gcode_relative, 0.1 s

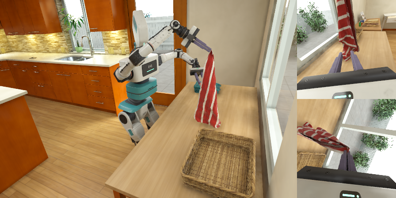R 627 -13 1328, 74 35 -57, 48 32 82, 2. L 512 196 1025, 57 -73 -38, -78 -62 0, 33. Base. Camera 1033 -1164 1558, -57 71 -42, 80 59 -8

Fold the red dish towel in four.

T1 G91 G1 X0.3 Y0.3 Z1.9 A3.2 B1.4 C-2.1 S0.1
